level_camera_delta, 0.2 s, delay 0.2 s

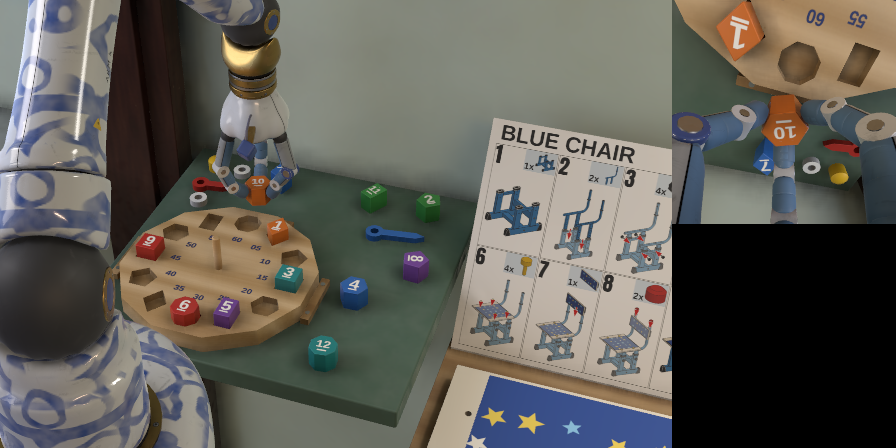R -107 871 1201, 0 100 1, -84 -1 54, 28, tips 0 -22 146, 20 12 146, -18 11 147. Base. Camera 935, 0 62 79, 100 0 0

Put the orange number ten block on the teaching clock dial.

R411500455499537500485t500505498i494497498m506497497 B500500500
